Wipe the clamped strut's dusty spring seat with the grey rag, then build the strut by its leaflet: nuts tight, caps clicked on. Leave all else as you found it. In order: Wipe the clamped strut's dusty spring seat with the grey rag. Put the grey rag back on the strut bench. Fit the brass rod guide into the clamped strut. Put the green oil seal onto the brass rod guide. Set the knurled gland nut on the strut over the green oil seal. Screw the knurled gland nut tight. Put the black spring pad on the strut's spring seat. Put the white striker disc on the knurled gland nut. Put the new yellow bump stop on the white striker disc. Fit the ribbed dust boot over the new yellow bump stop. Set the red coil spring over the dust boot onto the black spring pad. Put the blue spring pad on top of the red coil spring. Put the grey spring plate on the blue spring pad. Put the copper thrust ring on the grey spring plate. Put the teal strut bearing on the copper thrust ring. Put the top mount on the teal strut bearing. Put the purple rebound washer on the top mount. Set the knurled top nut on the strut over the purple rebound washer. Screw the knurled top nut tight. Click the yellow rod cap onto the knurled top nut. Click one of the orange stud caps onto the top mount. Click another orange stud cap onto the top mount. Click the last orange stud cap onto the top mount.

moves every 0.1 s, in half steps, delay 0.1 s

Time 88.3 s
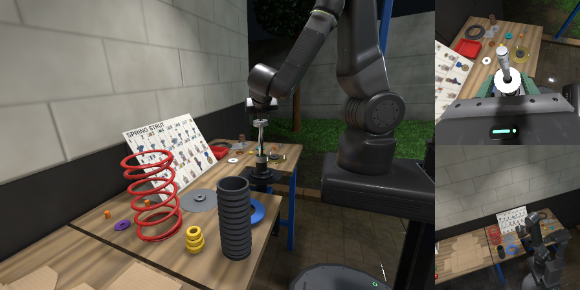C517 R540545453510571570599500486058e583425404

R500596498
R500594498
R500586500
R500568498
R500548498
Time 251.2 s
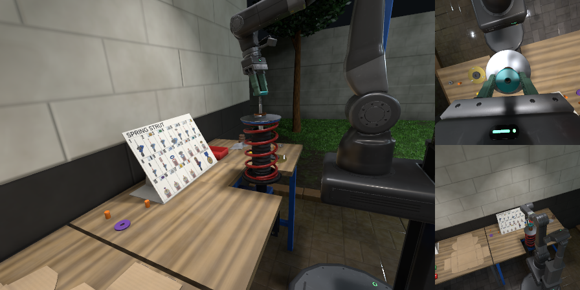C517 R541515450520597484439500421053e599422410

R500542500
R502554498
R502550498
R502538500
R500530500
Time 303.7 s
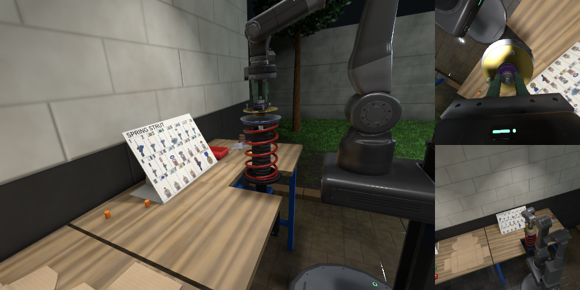C517 R540522451500600500401500489028e608421406

R498500500500608500500
R498500500502606500500
R500500500500606500500
R500500500500606500500
R500500500500606500500
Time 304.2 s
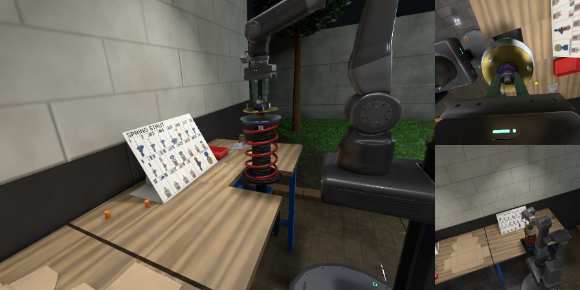C517 R540522451500600499430501571028e608421406

R500500500500604500500
R500500500502600500500
R500500500500582500500
R500500500500560500518
R500500500502532500500
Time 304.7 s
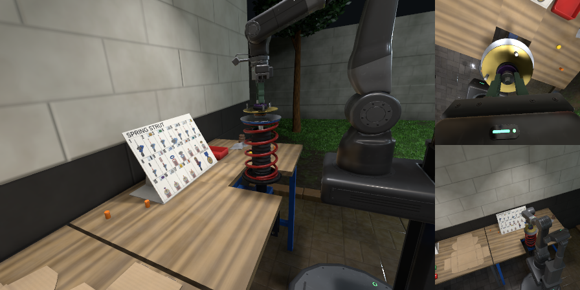C517 R540522452500600500513500599028e608421406

R500500498500510500500
hold
hold
R500500500
hold
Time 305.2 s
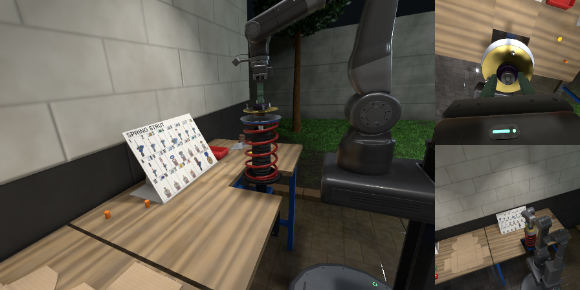C517 R540522451500600500518500598046e608421406

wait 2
R500500500500470500500
R500500500500436500500
R502498500500414500500
R502498500500402500500
R502500500500396500500
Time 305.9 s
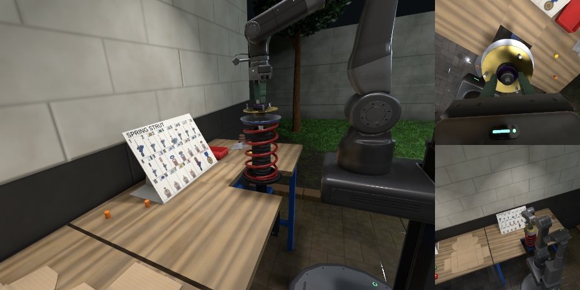C517 R540522451500600500478500597046e608421406

R500500500500394500500
R500500500500394500500
R500500500500394500500
R500500500500394500500
R502500500500396500500
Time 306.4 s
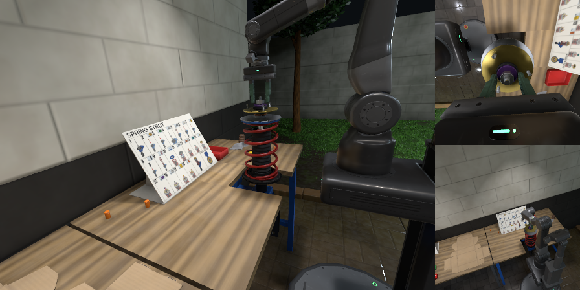C517 R540522452500600500403500525046e608421406

R502500500500396500500
R500498500500394500500
R500498498500394498500
R500500498500394498500
R500500500500394500500
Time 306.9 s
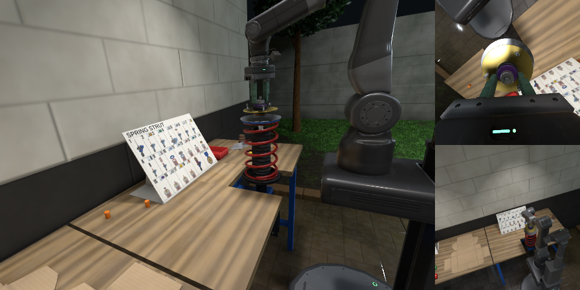C517 R540522451500600500426500433046e608421406

R502500502500396500500
R502500500500396500500
R500500500500394500500
R500498500500394500500
R500498500500394500500
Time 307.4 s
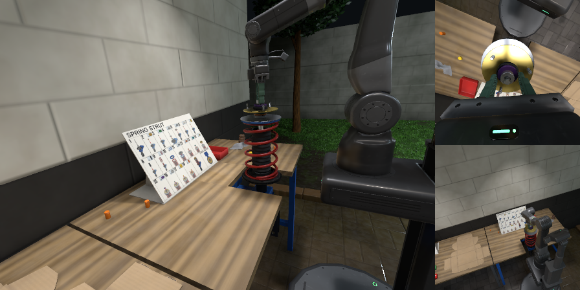C517 R540522451500600500506500400046e608421406

R502500500500396500500
R502500500500396500500
R500500500500394500500
R500500498500394500500
R500500498500396500500
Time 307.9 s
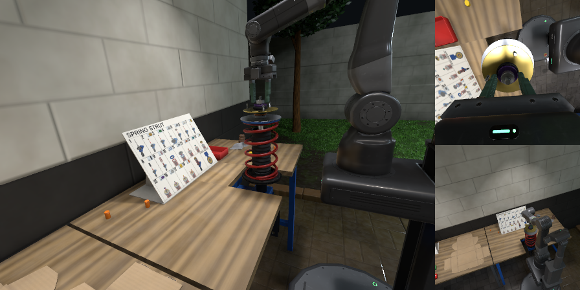C517 R540522452500600500587500450046e608421406

R500500500500400500500
R500500500500418500500
R502498500500440500460
R502498500500468500460
R500500500500490500460
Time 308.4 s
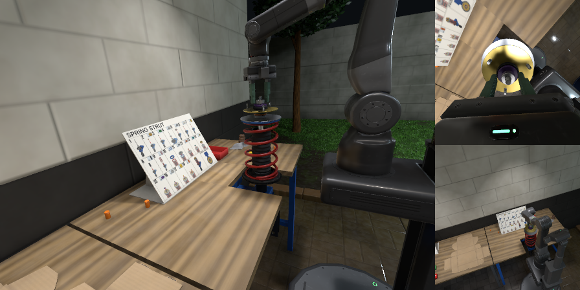C517 R540522451500600500595500532046e608421406

R500500500500498500460
hold
hold
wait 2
R498500500500532500500
R498500500500566502500
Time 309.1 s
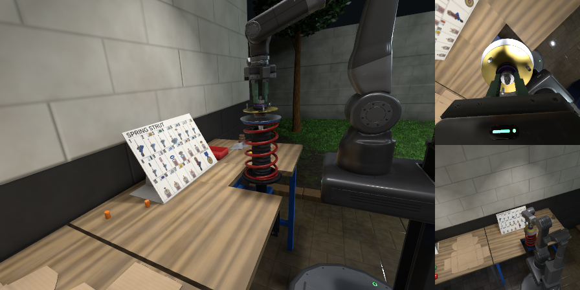C517 R540522451500600500594500534028e608421406

R498500500500588502500
R498500500500600500500
R498500500500604500500
R498500500500606500500
R498500500500606500500
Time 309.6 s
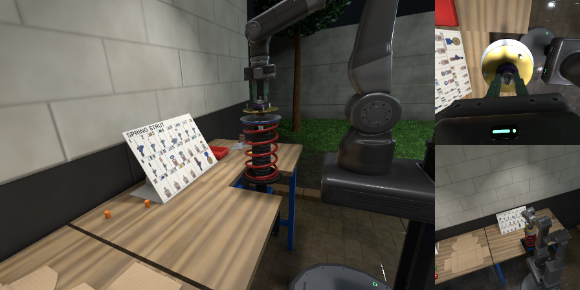C517 R540522451500600500585500448028e608421406

R498500500502606500500
R498500500502606500500
R498500500500608502500
R498500500500608502500
R498500500500606500500
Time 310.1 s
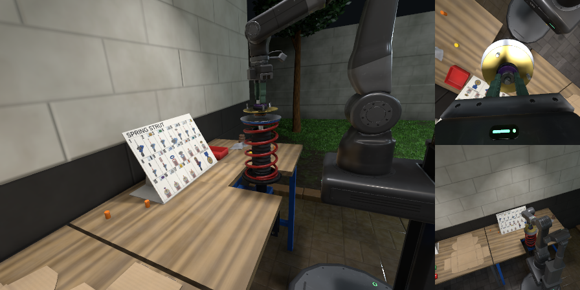C517 R540522452500600500512500401028e608421406

R498500500500606500500
R498500500502606500500
R498500500502606500500
R500500500500606500500
R500500500500606500500
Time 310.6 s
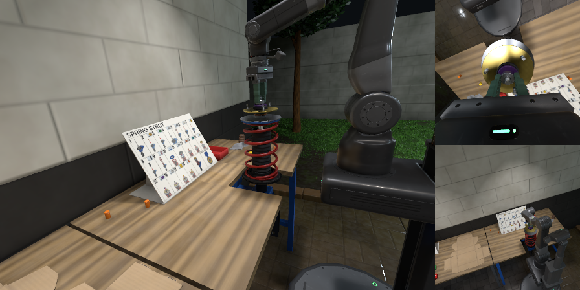C517 R540523452501600500424500435028e608421406

R500500500502606500500
R498500498502606500500
R498500498500606500500
R498500498500606500500
R498500500500606500500
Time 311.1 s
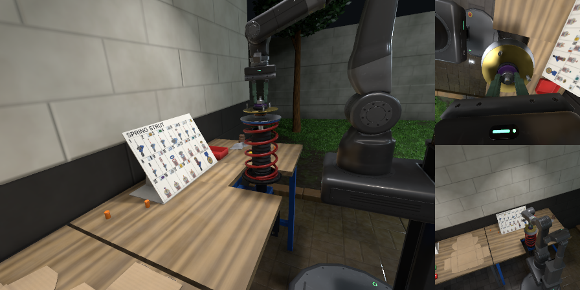C517 R540523452500600500404500529028e608421406

R498500500500606500500
R498500500500606500500
R498500498500604500500
R498500498500600500500
R498500498500582500500
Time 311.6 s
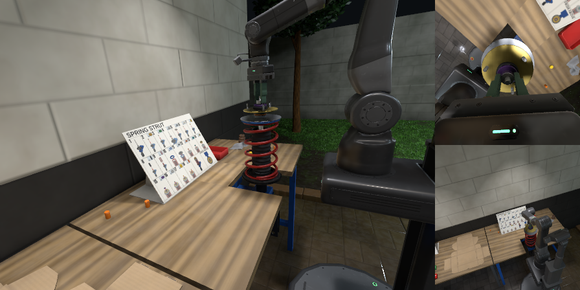C517 R540523451500600499481501598028e608421406

R498500498500560500518
R498500500500532500500
hold
R498500500500502500500
hold
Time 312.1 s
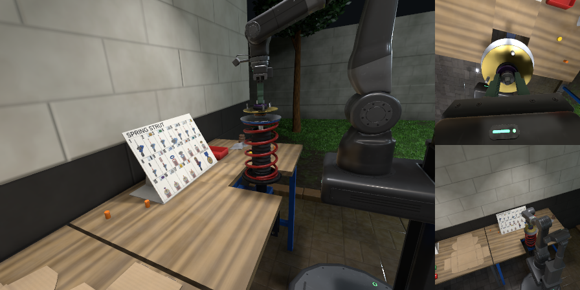C517 R540523452500600499518501598043e608421406

R502500498
hold
hold
hold
R500500500500468500500
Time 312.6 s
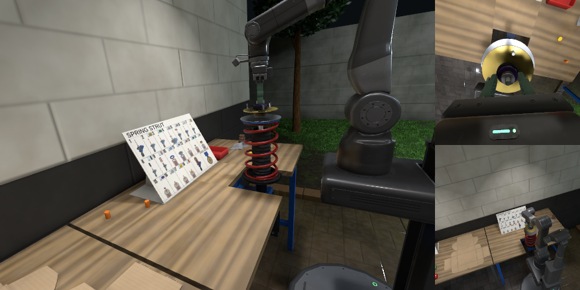C517 R540523451500600499518501598046e608421406

R500500500500434500500
R502498500500414500500
R502498500500402500500
R502500500500396500500
R500500500500394500500
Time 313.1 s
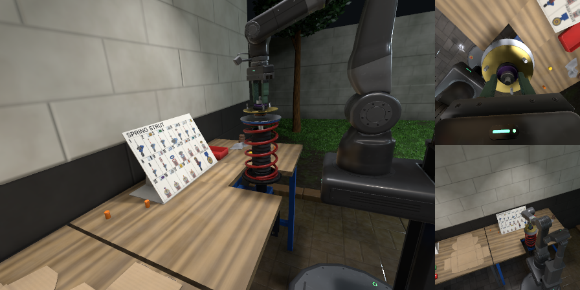C517 R540523451500600500442500581046e608421406

R500500500500394500500
R500500500500394500500
R502500500500396500500
R502500500500396500500
R500498500500394500500
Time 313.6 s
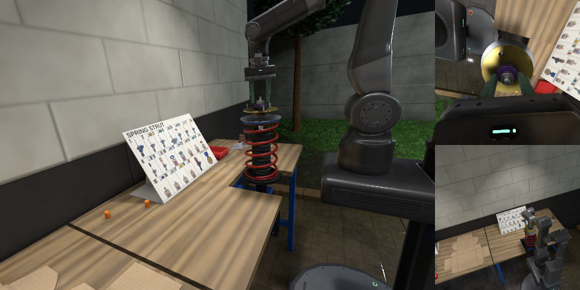C517 R540523451500600500400500506046e608421406

R500498500500394500500
R500500500500394500500
R500500500500396498500
R500500500500396498500
R500500500500394500500
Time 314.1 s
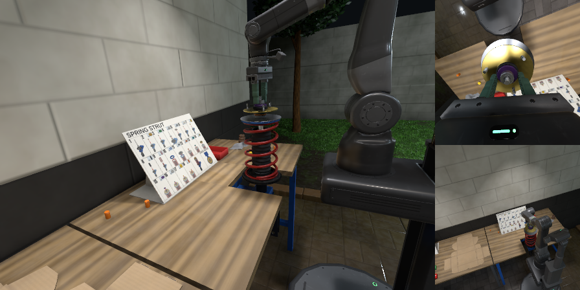C517 R540523451500600500449500414046e608421406

R502500500500394500500
R502500500500394500500
R500500500500394500500
R500498500500396500500
R500498500500396500500
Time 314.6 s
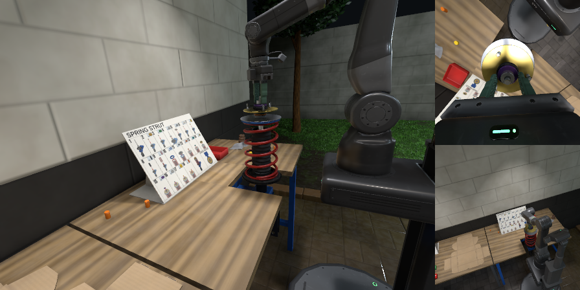C517 R540523452500600500544500410046e608421406

R502500500500394500500
R502500500500394500500
R500500500500396500500
R500500500500396500500
R500500498500398500500
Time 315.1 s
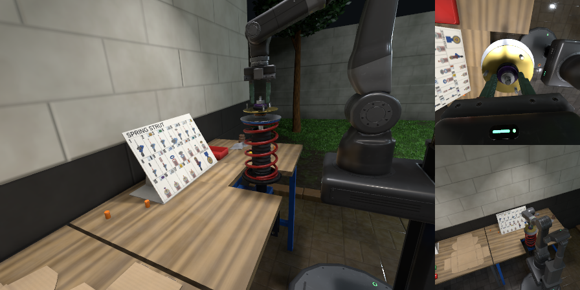C517 R540523452500600500597500478046e608421406

R502498498500416500500
R502498500500442500460
R500500500500470500460
R500500500500490500460
R500500500500498500460
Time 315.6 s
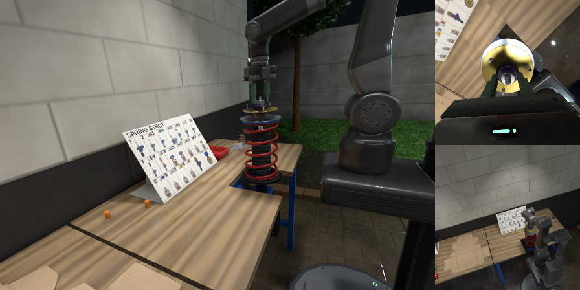C517 R540523452500600500594500534029e608421406

R498500500500500500472
hold
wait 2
R498500500500532502500
R498500500500568502500
R498500500500590500500
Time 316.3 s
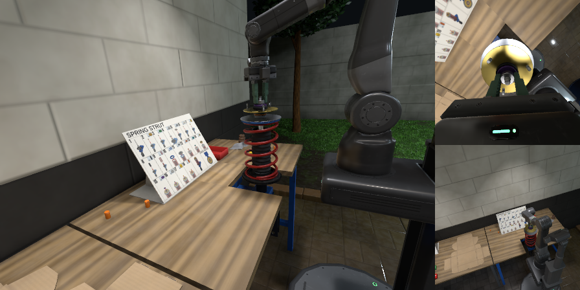C517 R540523452500600500598500518028e608421406

R498500500500602500500
R498500500500608502500
R498500500500608500500
R498500500500608500500
R498500500502608500500
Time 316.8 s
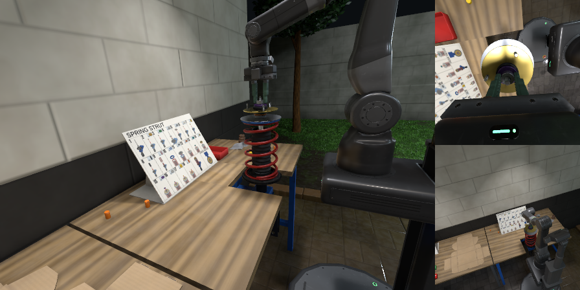C517 R540523452500600500578500438028e608421406

R498500500502608500500
R498500500500608502500
R498500500500608502500
R498500500500608500500
R498500500502608500500
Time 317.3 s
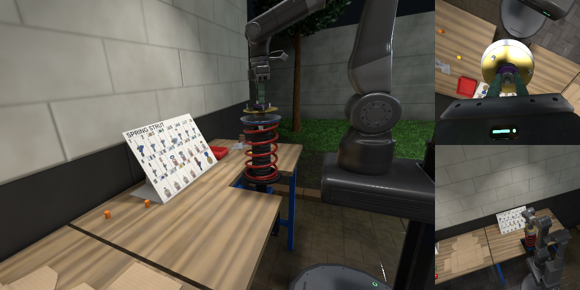C517 R540523452500600500489500401028e608421406

R498500500502608500500
R498500500502608502500
R498500500502608502500
R498500500500608500500
R500500500500610500500
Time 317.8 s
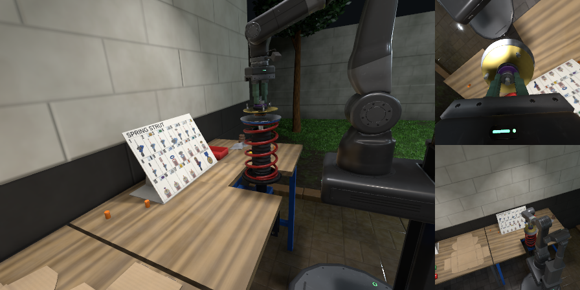C517 R540523452500600500406500466028e608421406

R498500500500608500500
R498500498500608500500
R498500498502608500500
R498500498500608500500
R498500500500608502500
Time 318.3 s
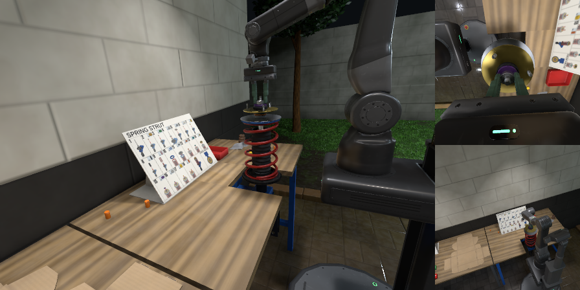C517 R540523451501600500420501561030e608421406

R500500502500606500500
R500498500500588500500
R500500500500564500500
R500500500500536500500
hold
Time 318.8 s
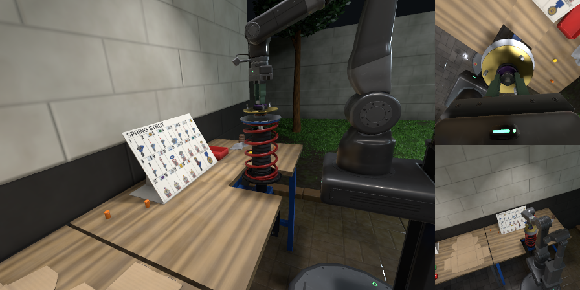C517 R540523451500600499485501599029e608421406

hold
R502500500500514500500
R502500500500526500500
R502500500500520500500
hold
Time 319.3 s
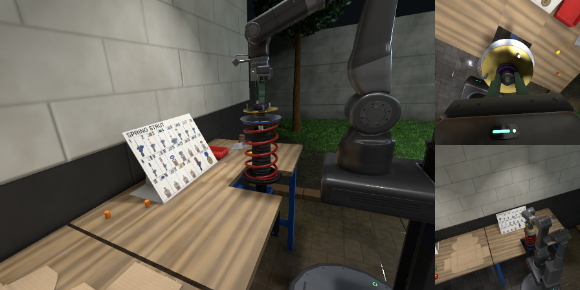C517 R540523451500600499497501600029e608421406

hold
R500500500500502500518
hold
hold
R500498500500500500500
